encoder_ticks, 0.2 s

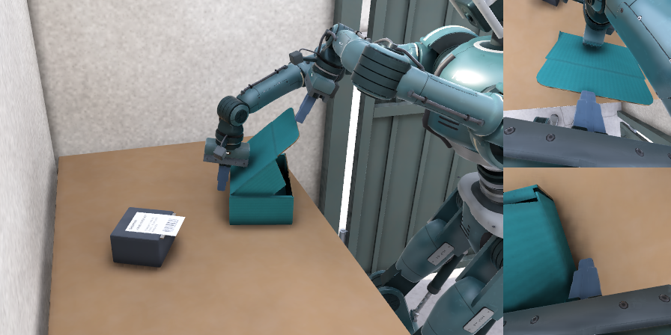R joints 90 1 -115 39 105 -68 -53, 638 -63 57, 15 0 -99, 99 1 15, 0. L joints 112 4 -95 96 87 -85 92, 443 -67 247, 41 0 -91, 0 -100 1, 0. Torso joints 391. Base. Camera 578 1166 756, -1 -89 -47, -100 1 1
3071,2060,738,2496,3238,1278,1442,0,3318,2097,965,3143,3038,1084,3099,0,391,0,0,2048

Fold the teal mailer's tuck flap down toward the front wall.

3072,2061,738,2499,3236,1281,1445,0,3311,2095,958,3128,3029,1088,3086,0,391,0,0,2048
